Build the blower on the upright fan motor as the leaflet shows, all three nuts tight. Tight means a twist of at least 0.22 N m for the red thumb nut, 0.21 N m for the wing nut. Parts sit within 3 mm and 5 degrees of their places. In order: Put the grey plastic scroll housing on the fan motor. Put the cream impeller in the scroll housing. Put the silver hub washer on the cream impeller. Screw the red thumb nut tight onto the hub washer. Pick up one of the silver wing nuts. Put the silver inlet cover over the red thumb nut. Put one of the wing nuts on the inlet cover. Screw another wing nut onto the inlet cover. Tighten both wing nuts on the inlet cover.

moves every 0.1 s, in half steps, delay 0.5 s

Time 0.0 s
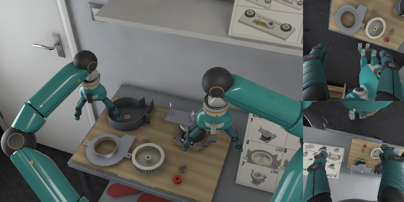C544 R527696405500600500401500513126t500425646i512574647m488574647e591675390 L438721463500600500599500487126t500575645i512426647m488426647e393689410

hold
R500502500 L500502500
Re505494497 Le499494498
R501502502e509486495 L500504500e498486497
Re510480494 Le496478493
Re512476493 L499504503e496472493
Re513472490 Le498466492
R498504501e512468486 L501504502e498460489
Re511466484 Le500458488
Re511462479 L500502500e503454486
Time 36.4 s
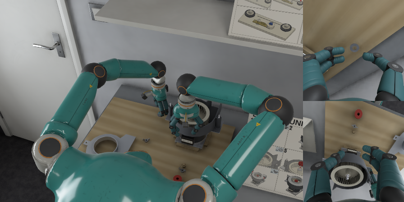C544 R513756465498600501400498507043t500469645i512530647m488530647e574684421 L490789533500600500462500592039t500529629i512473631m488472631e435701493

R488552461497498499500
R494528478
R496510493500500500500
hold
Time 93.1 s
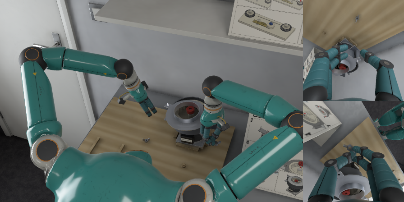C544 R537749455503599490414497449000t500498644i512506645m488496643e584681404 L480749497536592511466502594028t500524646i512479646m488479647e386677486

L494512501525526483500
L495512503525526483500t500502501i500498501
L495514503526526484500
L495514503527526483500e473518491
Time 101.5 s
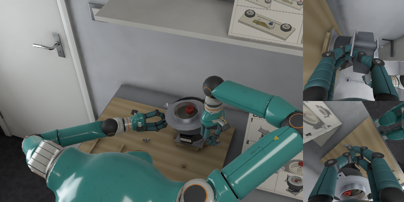C544 R537749455503599490414497449000t500498644i512505645m488496643e584681404 L495772504596511525509401508000t500505644i512490648m488490647e368764469

L482500509
L484500508
L486500508
L488500507
L491500505
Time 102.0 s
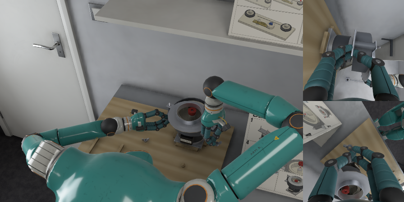C544 R537749455503599490414497449000t500498644i512505645m488496643e584681404 L495772504596510524509401507000t500505644i512491648m488489647e367763469

L493500504
L495500503
Ri500477485 L497500502
L498500501
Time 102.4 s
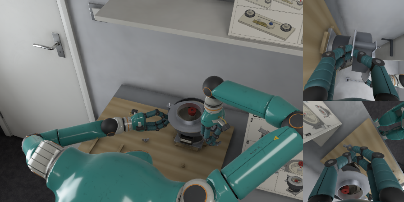C544 R537749455503599490414497449000t500498644i512505645m488496643e584681404 L496772504596510525509401507000t500505644i512491648m488489647e368764469

L498500501500500500500
hold
hold
Lt500486493i500514494m500513494
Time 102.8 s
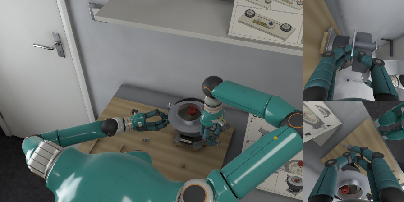C544 R537749455503599490414497449000t500498644i512505645m488496643e584681404 L496772504596510525509401507000t500505644i512491648m488489647e368765468

Lt500499500i500501500m500501500
Lt500502500i500499500m500499500
L501500502t500503500i500497500m500497500
Lt500503499i500497499m500497499
Lt500508500i500492499m500493499
Lt500511501i500492499
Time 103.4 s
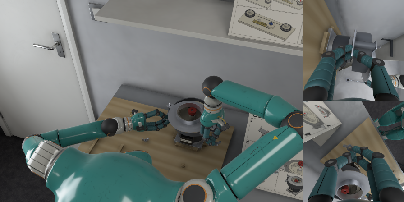C544 R537749455503599490414497449000t500498644i512505645m488496643e584681404 L496772504596511525509401507001t500507645i512489648m488488648e368765469

Lt500509501i500494499
Lt500505501m500498500
hold
L495500499
L488498496i500501500
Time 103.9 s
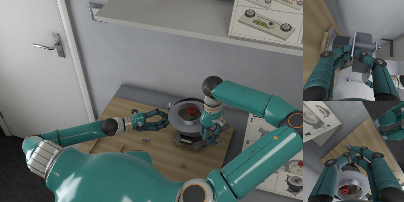C544 R537749455503599490414497449000t500498644i512505645m488496643e584681404 L496772504596510525509401507011t500513644i512485647m488484647e368765469

L478498495
L473498493
L467496492498500501500
L467490492494500506500
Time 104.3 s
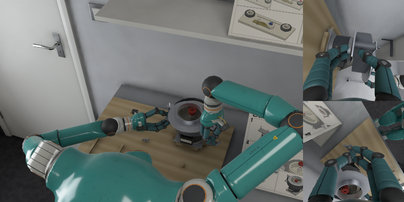C544 R537749455503599490414497449000t500498644i512505645m488496643e584681404 L496772504596510525509401507022t500519645i512480647m488481647e368765468

L468486494488498512500t500509500i500492500m500492500
L471482494481498519500t500517500i500483500m500484500
L471480494478498525500t500524500i500476500m500477500e477444521
L472476496475496529500t500527500i500473500m500473500e485436525
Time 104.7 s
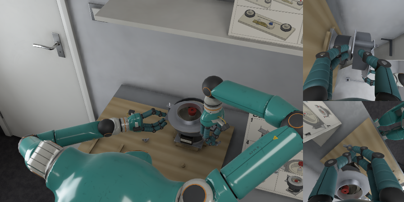C544 R537749455503599490414497449000t500498644i512505645m488496643e584681404 L491771503596511525509401507022t500520645i512481647m488481647e363762466

L474476495472494531500t500527500i500472500m500472500e490430530
L475472497472492531500t500526499i500475499m500475499e498426532
L476478496472490531500t500516499i500483499e504434530
L479476496474488530500
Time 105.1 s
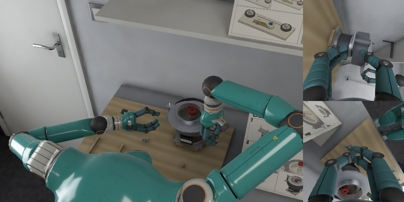C544 R537749455503599490414497449000t500498644i512505645m488496643e584681404 L484768502594524525519404518042t500531646i512471647m488471647e357752468

L485478495473486528500t500502500
L492478495471484525500
L501480497470480520500m500499500
L506482499470478516500
